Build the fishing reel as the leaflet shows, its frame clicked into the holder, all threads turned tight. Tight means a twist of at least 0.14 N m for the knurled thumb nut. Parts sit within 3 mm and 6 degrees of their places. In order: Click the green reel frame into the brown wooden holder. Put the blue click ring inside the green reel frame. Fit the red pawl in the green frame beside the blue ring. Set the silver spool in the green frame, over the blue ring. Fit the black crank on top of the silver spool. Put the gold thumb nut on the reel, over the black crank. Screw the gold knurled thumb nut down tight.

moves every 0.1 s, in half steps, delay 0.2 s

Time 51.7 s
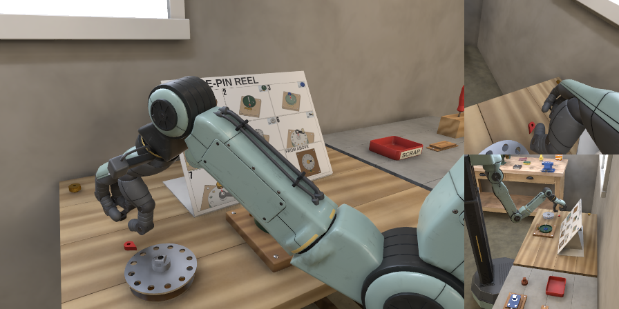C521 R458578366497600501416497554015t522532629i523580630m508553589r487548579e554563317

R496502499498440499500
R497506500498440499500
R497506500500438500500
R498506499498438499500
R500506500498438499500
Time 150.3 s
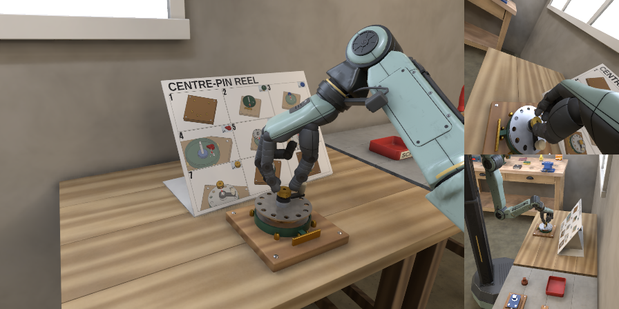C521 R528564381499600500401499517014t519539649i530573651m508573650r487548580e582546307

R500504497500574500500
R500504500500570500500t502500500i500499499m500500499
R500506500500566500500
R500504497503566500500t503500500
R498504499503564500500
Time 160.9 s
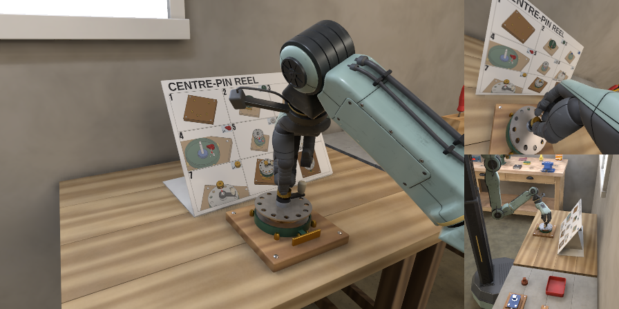C521 R528563380500600500505500600011t522542648i531573650m508571649r487548580e587546299

R500498500500434500500
R500500500502436501500
R502500501502438501500
R502498501502438501500
R499500502499438502500
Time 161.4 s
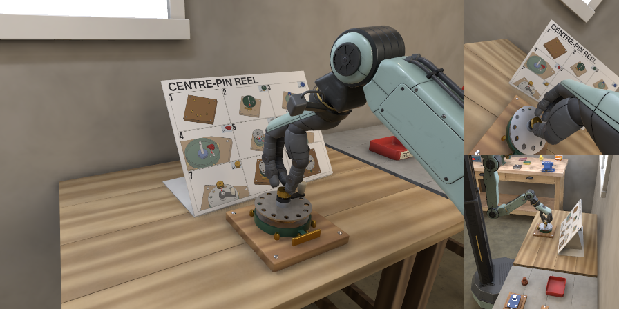C521 R528563380500600500450500587014t520540648i531573650m508572649r487548580e590545293

R499502502499436502500
R500500500500432500500
R501500498500436500500
R502508501500462500500
R502514501498494499500
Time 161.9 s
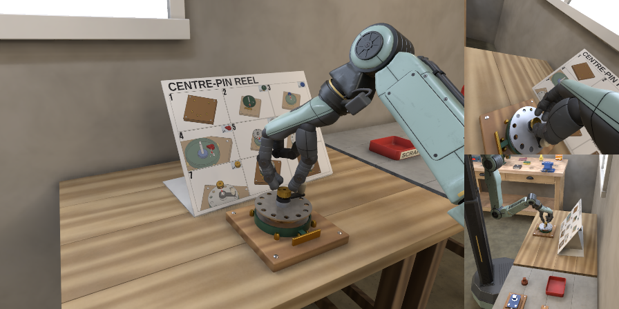C521 R528563380500600500407499536014t520540648i531573650m508572649r487548580e583546302

R498510499498532499500
R498506499500562500500
R500504497500570500500
R500504497500568500500
R500504500500566500500
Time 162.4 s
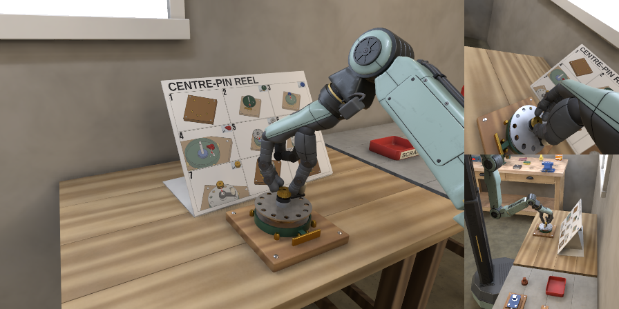C521 R528564380500600500423500564015t518539648i531573650m508573650r487548580e586546295

R500504500500564500500
R500502500501564498500
R500502500501564498500t503502501
R500502500501566498500m500499500
R500502500501568498500t503503500
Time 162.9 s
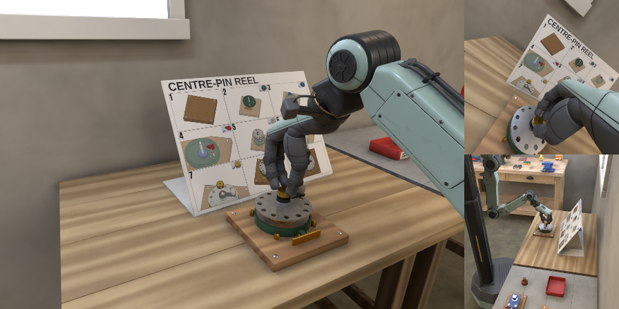C521 R528565380500600499468501595016t518538649i531573650m508574650r487548580e590545293

R500502500500568500500
R499494502500546500500t503504499i499499500m501498500
R500488500501520498500
R500488500t501504499
Rt500501500
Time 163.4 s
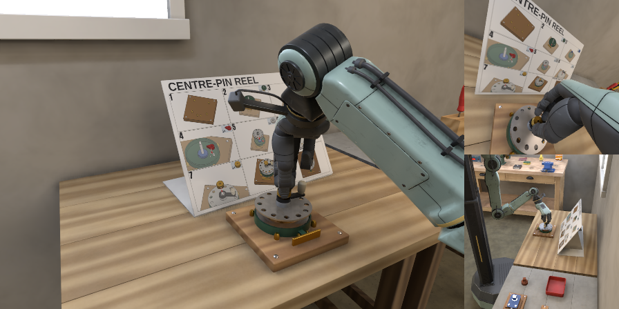C521 R528563380500600500520500598013t521540649i530573650m509573650r487548580e585546301

Rt499499500m499499500
Rt498498500m499500500
hold
Rm500501500
R500500500500494500500t500498500i501502500m500503500
R500500500500478500500t500495500i501506500m500506500
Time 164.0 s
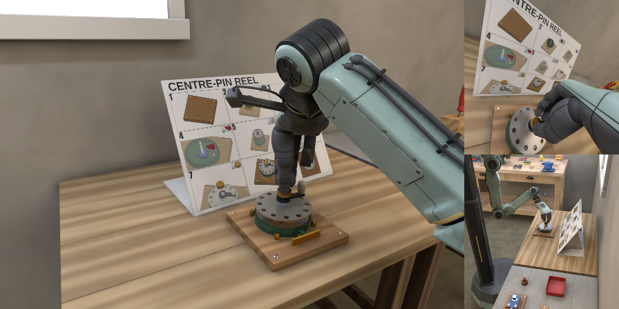C521 R528563380500600500520500598013t520540649i530572650m508572650r487548580e585546301

R500500500500460500500t500492500i500509500m500508500
R503500500500446500500t500493500
R503500500500436500500m500504500
R500500500500434503500
R500500500500436503500
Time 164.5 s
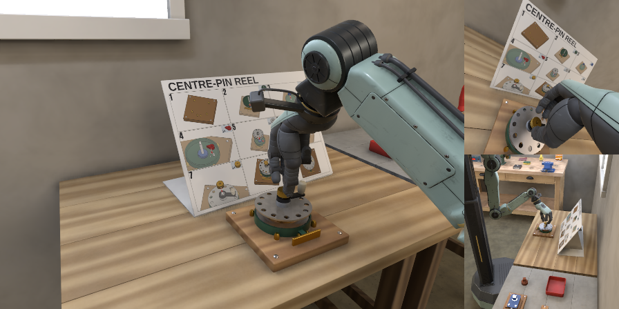C521 R528563380501600499485501599030t519532649i530581650m508581650r487548580e589546297

R500500500502436501500
R500500500500436500500
R502502501500436500500
R500504503500434500500
R502506501500436500500
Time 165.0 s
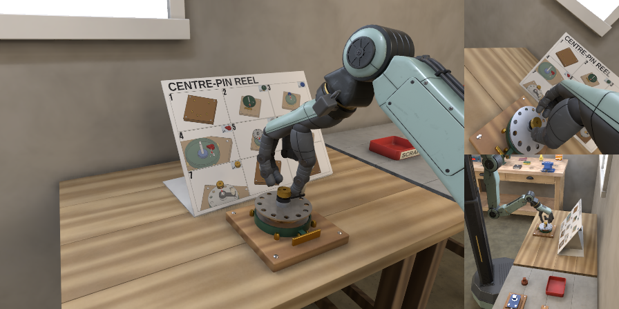C521 R528563380500600500430500571032t519531649i530582650m508582650r487548580e588546294

R502506501499446502500
R500506500499462502500
R500512500498482499500
R500516500
hold
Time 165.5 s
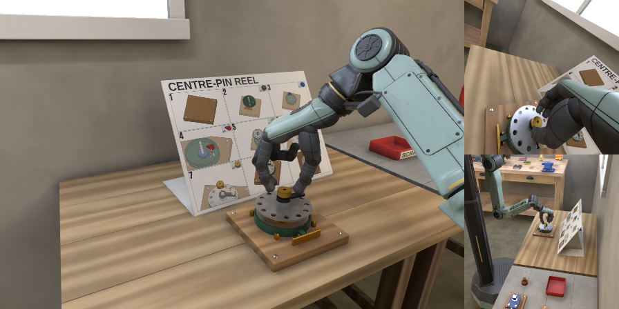C521 R528565381500600500404500529032t519531649i530582650m508582650r487548580e583546303

hold
Rt500502500i500499500m500499500
Rt500506500i500495500m500495500
Rt500506500i500494500m500494500
Rt500505500i500494500m500494500
Rt500499500i500494500m500494500
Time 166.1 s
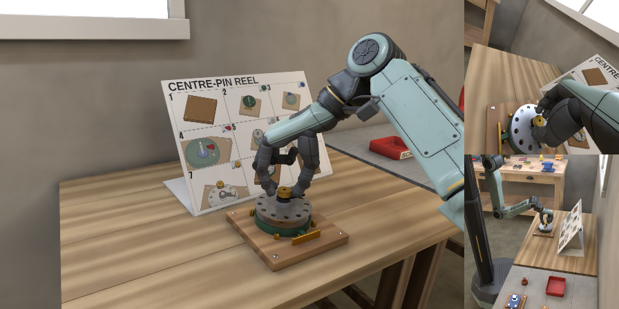C521 R528566380500600500405500530023t519535649i530577650m508578650r487548580e583546303

R500502500t500499500i500494500m500494500
Rt500502499i500498499m500499499
R500502500500502500500t502517496i499493498m500494497r500500498
R501502498500512500500t503530490i498487495m499488494r500500496
R501500498500524500500t505538484i497482493m499483492
R500500500500528500500r500500496
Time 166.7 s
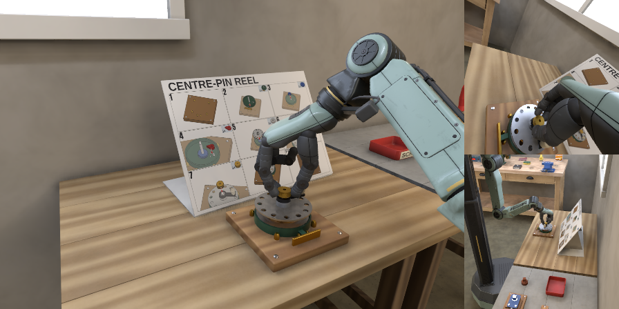C521 R528566381500600500405500530018t519536649i531573650m508573650r487548579e583546303

R500502500502528501500t506536485i497481493m499482492r500500497
R500502500502528501500t506533487i497483494m499484493r500500497
R499500502500528500500t508536485i496482493m499482492r500501497
R499502502500530500500t509536485r500501497
R499502502501530498500t510536485r500501497
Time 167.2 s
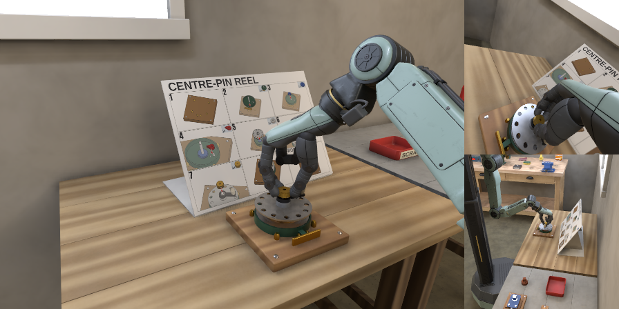C521 R529566380499600500415499553014t516539648i532571650m508572650r487549573e586546296

R499500502501528498500r500501497
R499500502500528500500
R500502500500530500500t512536485r500501498
R500500500500528500500
R500500503500516500500
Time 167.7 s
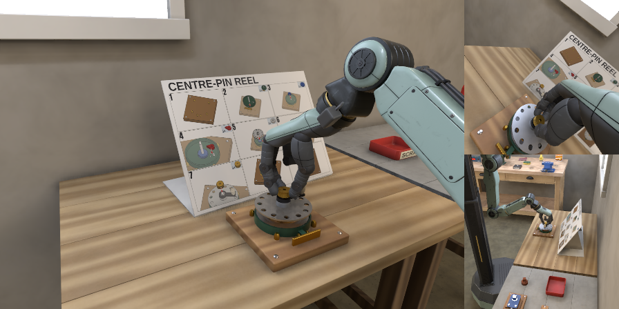C521 R528566380500600500433500574014t515539648i532571650m508572650r487550569e588545292

R500502503500506500500t514536485i495482493m498482491r499501500
hold
Rt515537484
hold
R500500503500508500500
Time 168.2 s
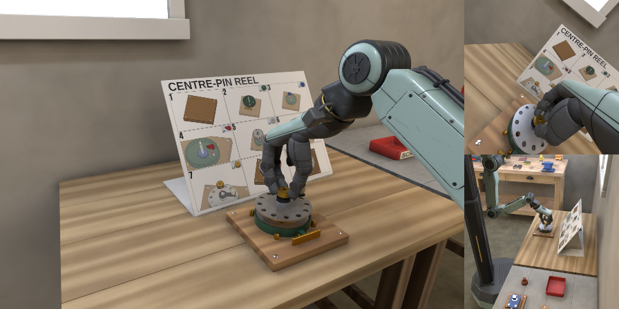C521 R528566380499600500443499582013t515539648i531571650m506571649r486552567e590545291

R500500503500516500500
R499500502501520498500
R500500503501518498500t515537484i496480492m501485493
R500500503500512500500
hold
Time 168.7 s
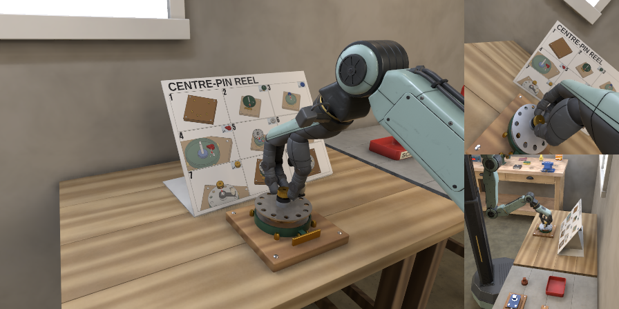C521 R528566380499600500451499587013t515539648i531571650m506571649r486552567e591545291

hold
R502500501500510500500
R502500501500516500500t518537484m500484492
R500500503498512499500
hold
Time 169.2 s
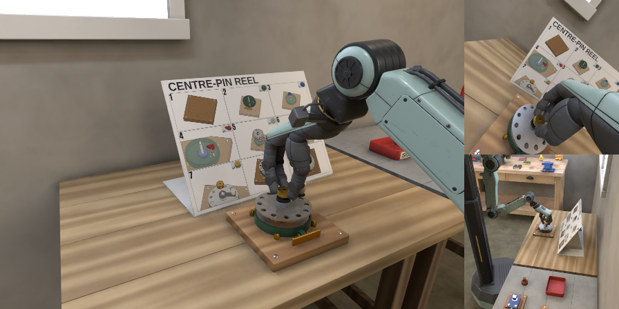C521 R528566380499600500458499591013t515539648i533571650m507572650r486552567e591545291

hold
R502502501500490500500t514529489i496485494m500486494
R502502501501480498500t499510497i498495498m500495498
R502500501500476500500t492500499i500501500m499500500
R502500501500476500500t492499499i500501500m500501500
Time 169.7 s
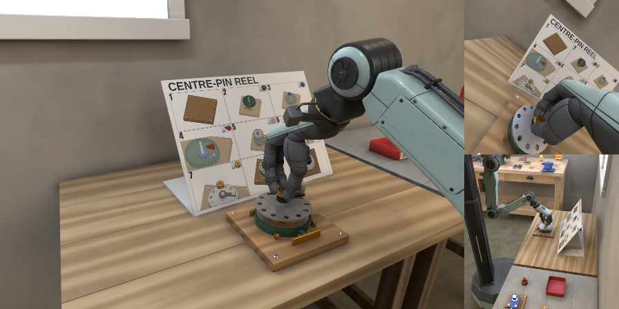C521 R528566380499600500457500590014t523539649i532570650m508572650r486552567e591545291

R502500501500484500500i500501500
Rt497500500i500501500m501501500
R500496500t499498500i500503500m500503500
R498490499t501495500i499507500m500508500r500499503
R498488499t503494500i498510499m500510499r500499506
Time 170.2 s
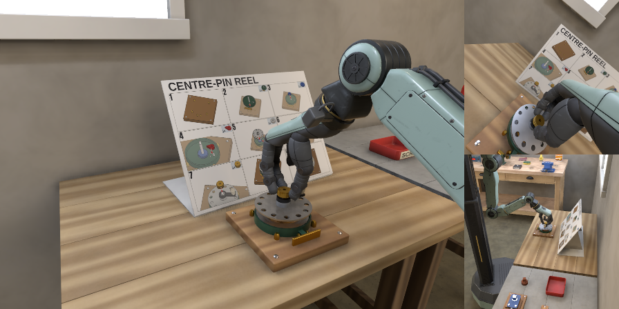C521 R529566380499600500443499582019t515535648i533574650m508574650r486552567e590545291

R500486500t503496501i498506500m500505500r501499506
R500486500t503499500i499502500r501499506
R500488500m500499500r500499505
R500492500r500498505
hold
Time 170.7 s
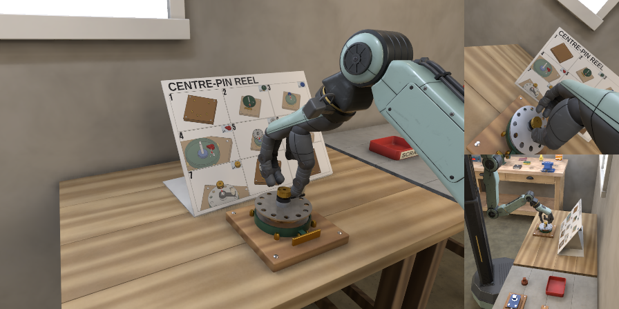C521 R528563380499600500443499582034t518530649i531582650m508583650r487550575e589545292

hold
hold
R500482500t500495500i500504500m500504500
R500462500t500492500i500508500m500508500
R499442502t500492500
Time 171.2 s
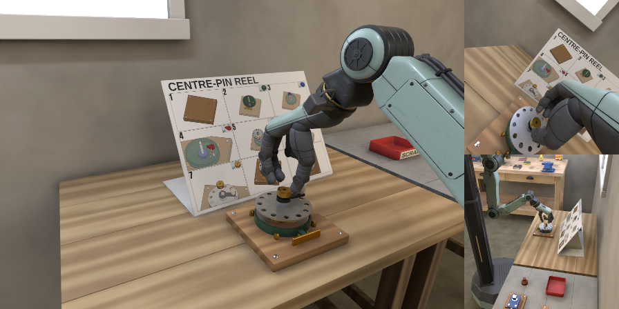C521 R529562380499600500443500582033t519530648i531582650m508582649r487548580e589546293

R500430500
R500428500498500499500
R500436500i500501500
R500454500
R500472500
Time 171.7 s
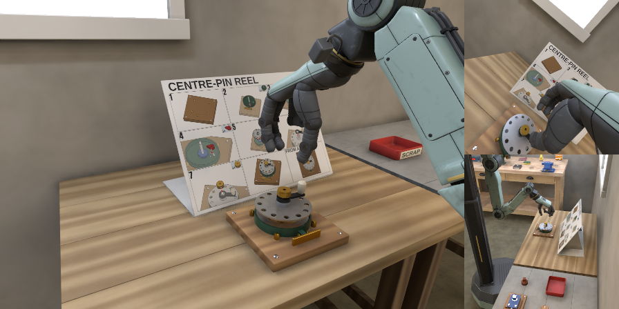C521 R528544380499600500443499582049t519522648i531590650m508590650r487548580e583546303

R500486500
hold
hold
hold
hold
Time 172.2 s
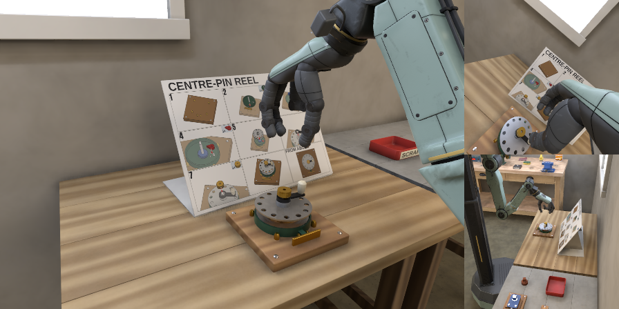C521 R529539380500600500443500582050t519521648i531591650m508590650r487548580e579546309

hold
hold
hold
hold
hold
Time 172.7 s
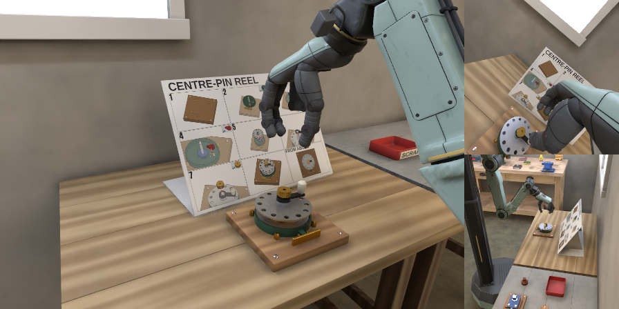C521 R529539380500600500443500582050t519521648i531591650m508590650r487548580e579546309

hold
hold
hold
hold
hold
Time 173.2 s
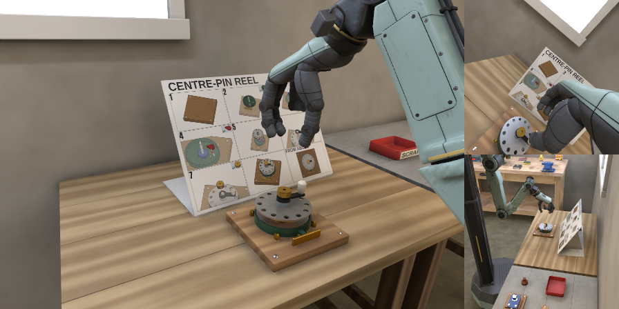C521 R529539380500600500443500582050t519521648i531591650m508590650r487548580e579546309

done
